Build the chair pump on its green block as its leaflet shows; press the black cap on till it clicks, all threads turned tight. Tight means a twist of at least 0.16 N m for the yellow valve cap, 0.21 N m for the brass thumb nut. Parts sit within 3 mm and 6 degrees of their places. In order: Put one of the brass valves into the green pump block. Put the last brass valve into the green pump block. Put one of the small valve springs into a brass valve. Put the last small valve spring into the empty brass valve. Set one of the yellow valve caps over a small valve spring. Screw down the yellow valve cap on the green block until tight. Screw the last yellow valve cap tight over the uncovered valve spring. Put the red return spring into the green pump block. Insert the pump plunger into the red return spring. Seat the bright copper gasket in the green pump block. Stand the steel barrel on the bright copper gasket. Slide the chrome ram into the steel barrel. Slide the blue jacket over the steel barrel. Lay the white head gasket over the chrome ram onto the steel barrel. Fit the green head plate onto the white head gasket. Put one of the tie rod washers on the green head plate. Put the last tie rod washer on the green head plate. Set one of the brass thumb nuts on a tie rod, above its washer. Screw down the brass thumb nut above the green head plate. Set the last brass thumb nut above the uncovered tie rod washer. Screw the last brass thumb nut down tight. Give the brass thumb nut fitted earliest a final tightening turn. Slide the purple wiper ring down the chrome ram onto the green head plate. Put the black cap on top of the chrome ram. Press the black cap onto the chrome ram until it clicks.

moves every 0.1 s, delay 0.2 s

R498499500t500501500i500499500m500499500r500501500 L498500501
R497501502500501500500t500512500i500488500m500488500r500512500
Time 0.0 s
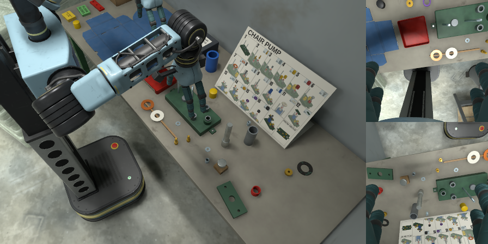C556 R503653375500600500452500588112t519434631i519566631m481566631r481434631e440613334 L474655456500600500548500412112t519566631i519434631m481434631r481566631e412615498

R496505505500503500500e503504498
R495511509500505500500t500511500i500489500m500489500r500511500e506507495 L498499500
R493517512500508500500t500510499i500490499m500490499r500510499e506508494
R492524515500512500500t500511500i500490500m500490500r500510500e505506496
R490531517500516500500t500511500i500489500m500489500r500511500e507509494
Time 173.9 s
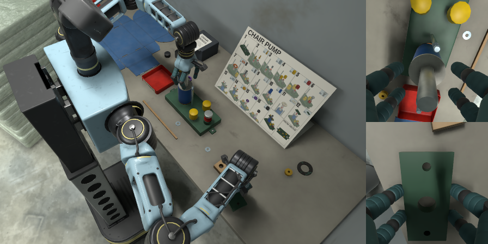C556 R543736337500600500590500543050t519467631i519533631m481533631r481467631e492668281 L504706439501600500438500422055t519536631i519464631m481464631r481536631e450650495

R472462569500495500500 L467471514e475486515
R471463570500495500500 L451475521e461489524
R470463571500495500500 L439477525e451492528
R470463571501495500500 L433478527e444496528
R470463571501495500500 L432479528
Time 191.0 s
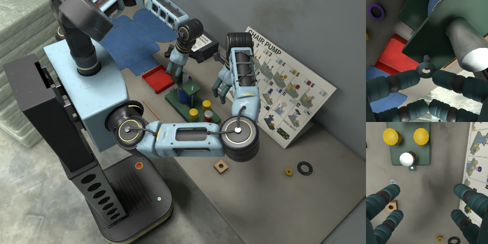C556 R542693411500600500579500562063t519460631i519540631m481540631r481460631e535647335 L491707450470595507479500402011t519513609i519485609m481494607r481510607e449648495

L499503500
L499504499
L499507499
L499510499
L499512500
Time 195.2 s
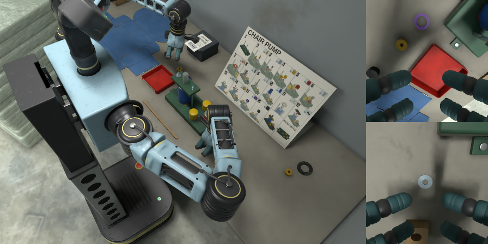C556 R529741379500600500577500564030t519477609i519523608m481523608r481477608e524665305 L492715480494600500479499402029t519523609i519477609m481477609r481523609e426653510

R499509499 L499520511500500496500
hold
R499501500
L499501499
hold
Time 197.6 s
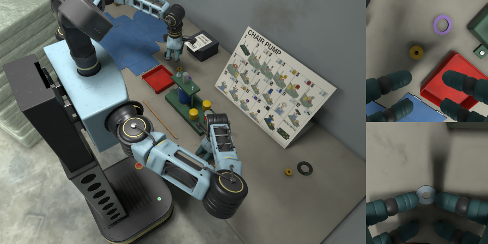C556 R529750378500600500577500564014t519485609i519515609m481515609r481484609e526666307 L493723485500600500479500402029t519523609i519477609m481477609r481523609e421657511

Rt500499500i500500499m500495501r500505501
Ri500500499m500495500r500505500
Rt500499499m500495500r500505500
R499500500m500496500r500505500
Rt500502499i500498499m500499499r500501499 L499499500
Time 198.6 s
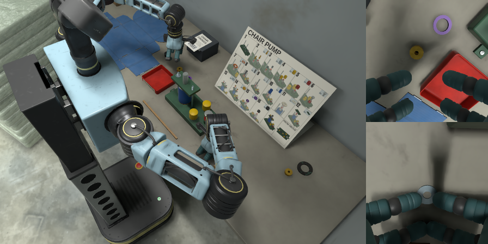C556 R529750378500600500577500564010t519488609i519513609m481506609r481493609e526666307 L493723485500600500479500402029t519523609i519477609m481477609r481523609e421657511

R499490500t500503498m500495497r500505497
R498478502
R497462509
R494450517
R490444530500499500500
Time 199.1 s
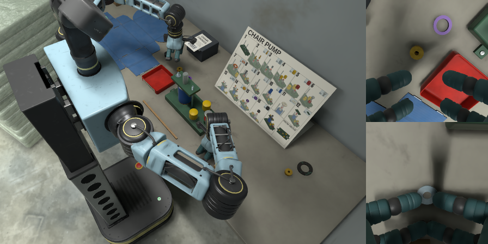C556 R529746379500600500577500564010t519487609i519513609m481506609r481494609e525665306 L493723485500600500479500402029t519523609i519477609m481477609r481523609e421657511

R486444541499498500500
R483448551e525477550
R480453557500498500500e524475559
R479458561500498500500e520475566
R478462563e514476569
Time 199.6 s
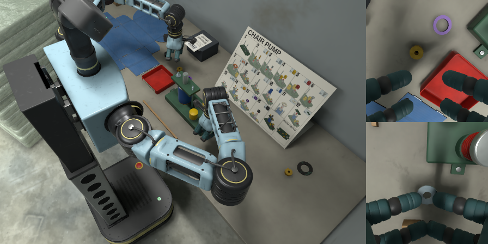C556 R526726391500600500576500565010t519487609i519513609m481506609r481494609e531660316 L493723485500600500479500402029t519523609i519477609m481477609r481523609e422657511

R479466561
R480469557501499500500
R483476549
R486484539501499500500
R490495526
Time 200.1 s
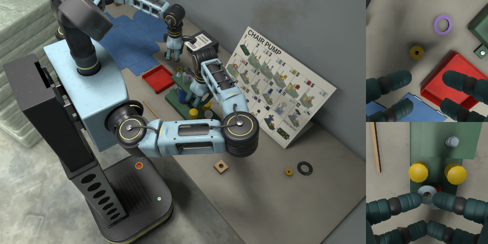C556 R518711416500600499574500567010t519487609i519513609m481506609r481494609e537650343 L493723485500600500479500402029t519523609i519477609m481477609r481523609e421657511

R494504514
R498506505
R499504501
hold
hold
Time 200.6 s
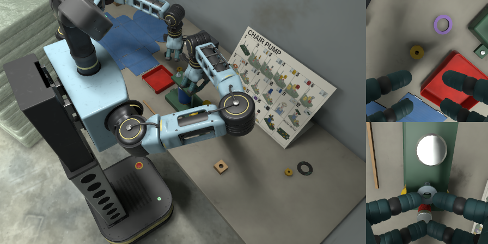C556 R514708427500600499574500567010t519487609i519513609m481506609r481494609e536649354 L493723485500600500479500402029t519523609i519477609m481477609r481523609e421657511

hold
R500501498
R500502498
R500504498
R499504499
R499504499
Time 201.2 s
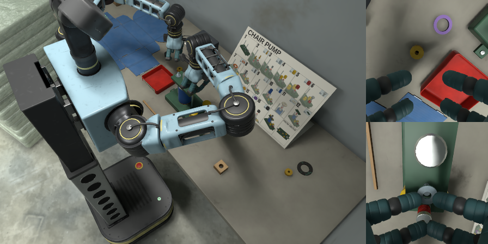C556 R514709427500600500574500567010t519487609i519513609m481506609r481494609e536649354 L493723485500600500479500402029t519523609i519477609m481477609r481523609e421657511

R499504499
R500507499
R500510499
R500512499
R499512499
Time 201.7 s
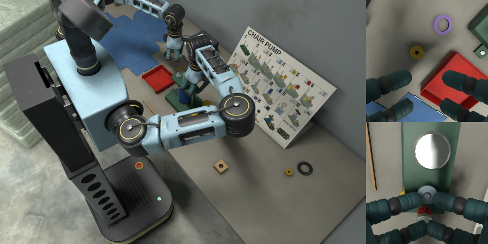C556 R514711427500600500574500567010t519487609i519513609m481506609r481494609e536650354 L493723485500600500479500402029t519523609i519477609m481477609r481523609e421657511

R499508499
hold
hold
hold
hold
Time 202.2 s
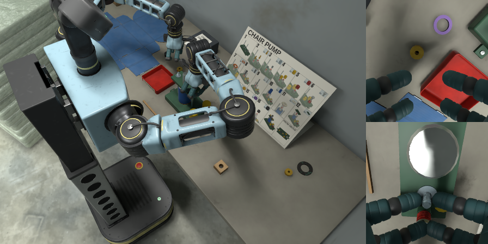C556 R514715427500600500574500567010t519487609i519513609m481506609r481494609e537652355 L493723485500600500479500402029t519523609i519477609m481477609r481523609e421657511

Lt500500501m500500501
Lt500505507i500495507m500495507r500505506
Lt500517517i500482518m500482518r500518517
Lt500533520i500465521m500466521r500534521
Lt500537515i500464516m500464516r500536516
Lt500525507i500471507m500471507r500529507
Lt500510501i500485501
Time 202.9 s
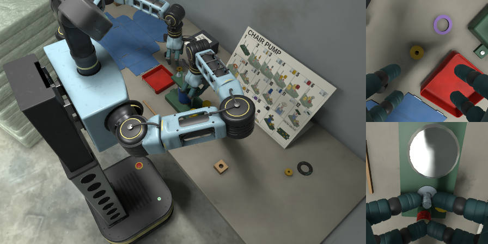C556 R514715427500600500574500567010t519487609i519513609m481506609r481494609e537652355 L493723485500600500479500402074t518546628i519456628m481456628r481544628e421657511

Rm500496497r500504497 Lt500504500
Rm500497497r500503497
Rt500502499i500496498m500498498r500502498 L500500499t500496500i500506500m500506500r500493500
Rt500501499i500499499m500500499r500500499 L500502500500497500500t500489500i500512500m500512500r500487500
Rt500499500i500501500m500503500r500497500 L501505501500492500500i500512500m500512500
Rt500496500i500504500m500505500r500495500 L501509502500485500500t500490500i500511500m500511500r500489500
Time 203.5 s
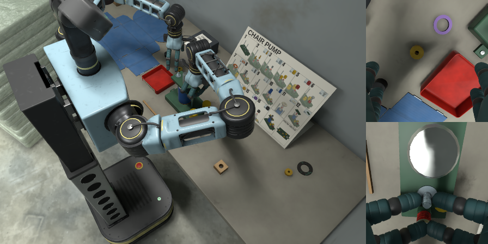C556 R514715427500600500574500567010t519487609i519513609m481506609r481494609e537652355 L493723485500600500479500402112t518565632i519435631m481435631r481565631e421657511

Rt500494500i500506500m500506500r500494500 L501512502500478500500t500490500i500511500m500511500r500489500
Rt500490500i500512500m500515500r500485500 L501515501500471500500t500490500i500512500m500511500r500488500
Rt500490500i500511500 L500516500501467499500t500490500i500511500m500511500r500488500
Rt500491500i500510500r500490500 L500517500501465499500t500490500i500511500m500511500r500489500
Rt500494500i500507501 L500517499500465500500t500490500i500511500m500511500r500488500e504503499
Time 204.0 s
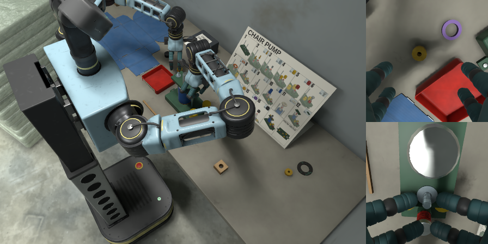C556 R514715427500600500574500567020t519482609i519518609m481513609r481487609e537652355 L493727486500600499502499400078t518547632i519453631m481452631r481547631e422658511

Rm500501500r500499500e499497502 L500516499500467500500t500489500i500512500m500511500r500488500
R499498499 L499515499500470500500t500489500i500512500m500512500r500489500
R499491499t500501500i500499500m500498499r500502499 L500513499500476500500t500498499i500504499m500503499r500497499
R500484499t500503499i500495498m500496498r500505498 L499512500500481500500t500494498i500509498m500509498r500491498
R504478497t500504499i500494498m500496498 L499510499500487500500t500497499i500502499m500503499r500497499
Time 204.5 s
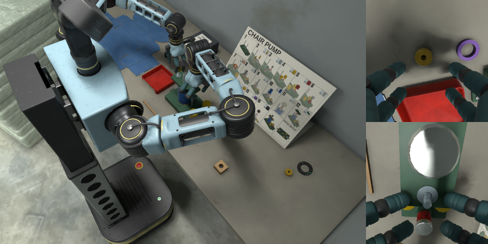C556 R514715427500600500574500567033t519475609i519525609m481523609r481477609e536652355 L494734486500600500548500412047t518532632i519468631m481467632r481531631e424660511

R510478493t500500501i500499500m500501500r500499500 L499508499t500493499i500507499m500508499r500493499
R523483485t500500501i500501501m500503501r500497501 Lt500498501i500500501m500501501r500501501
R536491476 L500502499t500498500i500504500m500504500r500496500
R548497470m500502501r500498501 Lt500501501i500498501m500499501r500502501
R552501467
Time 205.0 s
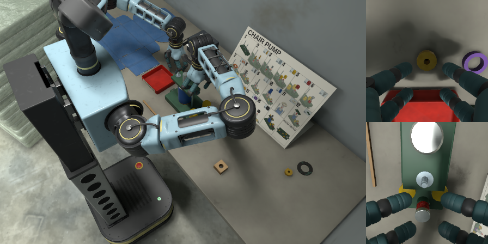C556 R517708426500600500574500567028t519477609i519522608m481521608r481479608e536649351 L493739486500600500563500423034t519525630i519475630m481475630r481524630e424662511

R548502470e499505468
R540503474e498503475
R530502481 Lm500499500
R520502487
R511501493500500500500
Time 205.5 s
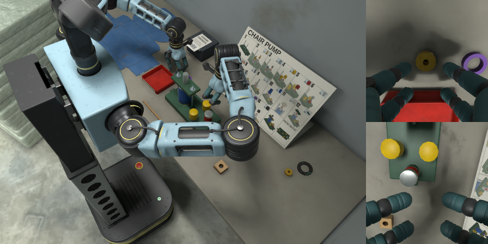C556 R536708414500600500574500567029t519478609i519523609m481523609r481478609e536651337 L494739486500600500563500423036t518526631i519474631m481474631r481526631e424662511

hold
hold
hold
L499505500500499499500
L499510500t500499500i500501500m500501500r500499500
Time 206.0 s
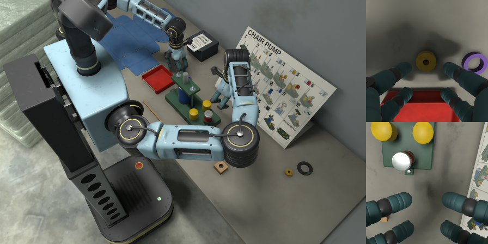C556 R542708410500600500574500567029t519478609i519523609m481523609r481478609e536652334 L494739486500600500563500423036t518526631i519474631m481474631r481526631e424662511

L498515500t500495499i500507499m500507499r500493499
L499515500t500495500i500505500m500505500r500495500
L499510500501500500500t500495500i500505500m500505500r500495500
Lt500496500i500504500m500505500r500496500
L499501499t500495500i500504500m500505500r500496500
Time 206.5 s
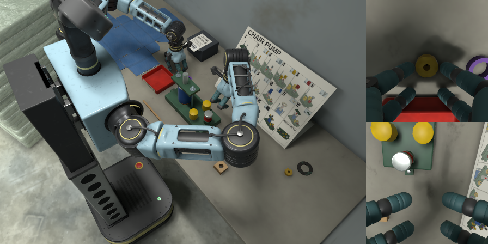C556 R542708410500600500574500567029t519478609i519523609m481523609r481478609e536652334 L493744487500600500564499423028t519522631i519478631m481478631r481521631e425664511

Lt500497500i500502500m500505500r500496500
Lt500501500i500499500m500505500r500496500
Lt500501500m500505500r500496500
Lm500505500r500496500
Lm500505500r500496500
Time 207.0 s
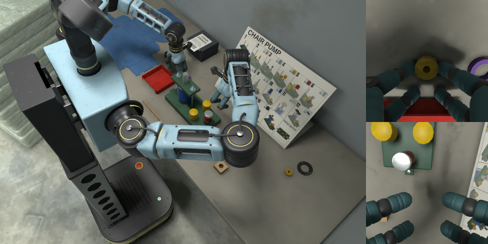C556 R542708410500600500574500567029t519478609i519523609m481523609r481478609e536652334 L493744486500600500564500423025t518520631i519479631m481484631r481516631e425664511

Lm500505500r500501500
Lm500505500
Lm500505500
Lm500505500
Lt500496499i500505499m500504498r500496499
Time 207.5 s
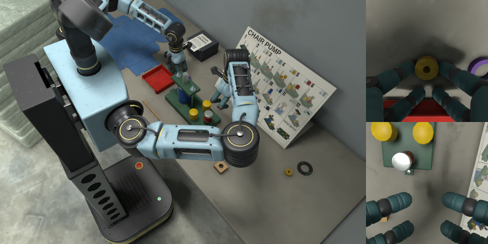C556 R542708410500600500574500567029t519478609i519523609m481523609r481478609e536652334 L493744486500600500564500423026t518521631i519479631m481491631r481515631e425664511

Lt500490497i500514496m500511494r500487495
Lt500497500i500502500m500502500r500496500
Lt500501500i500499500r500498501
Lt500501500r500499502
Lr500497501
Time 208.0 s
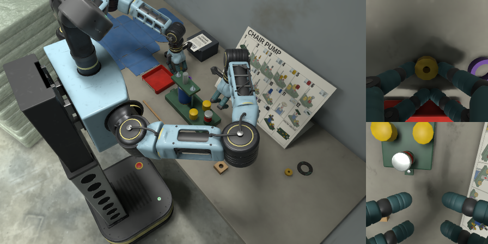C556 R542708410500600500574500567029t519478609i519523609m481523609r481478609e536652334 L493744486500600500564500423023t518519631i519480631m481497630r481511630e425664511

Lr500495500
Lr500494500
Lt500497499i500505499m500504498r500495498
Lt500491497i500514496m500513494r500487494
Lt500486495i500521492m500521488r500480488
L499498500t500485494i500522490m500522486r500479487
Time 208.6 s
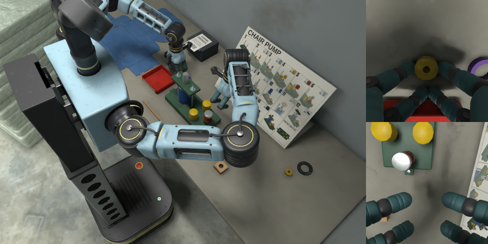C556 R542708410500600500574500567029t519478609i519523609m481523609r481478609e536652334 L493744486500600500564500423023t518519631i519479631m481495631r481508632e425664511

L499490500500502500500i500522491m500522487r500479488
L499479499500504500500r500479488
L499464497500509500500i500522491
L499451495500514500500
L499440491500520500500
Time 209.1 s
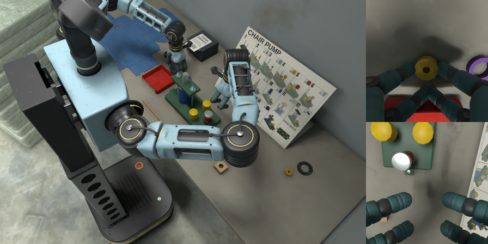C556 R542708410500600500574500567029t519478609i519523609m481523609r481478609e536652334 L493742487500600500563500422020t518517630i519481631m481497630r481507631e424663511

L498435485500525500500
L498434476500528501500
L498438466500530501500
L497448454500531501500
L497459445500530500500e522480489
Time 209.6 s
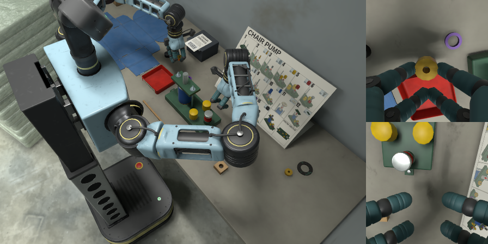C556 R542708410500600500574500567029t519478609i519523609m481523609r481478609e536652334 L493719482501600500539500408020t518517630i519481631m481497631r481507631e422655511

L496470441500527500500e526480486
L496479442500523500500
L496488449500518501500
L497495457500514501500
L498503471499509501500
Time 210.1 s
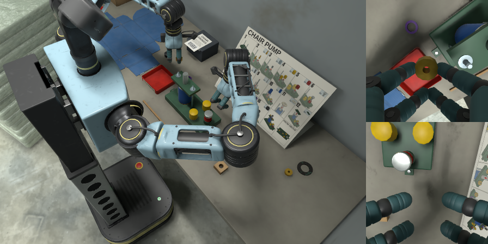C556 R542708410500600500574500567029t519478609i519523609m481523609r481478609e536652334 L492702462501600501500501400020t518517630i519481631m481497631r481507631e430647507

L498508484499505500500
L498507493
L498504498
hold
R499499499
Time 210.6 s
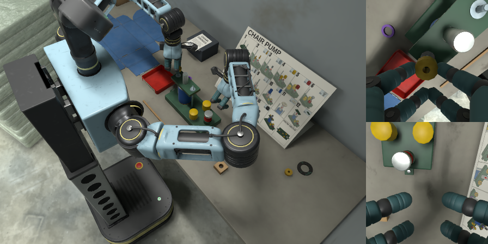C556 R542708410500600500574500567029t519478609i519523609m481523609r481478609e536652334 L492703450500600500486500401020t518517630i519481631m481497631r481507631e437646503

hold
hold
L500501499
L500502499
L500503499501500500500
L499503500
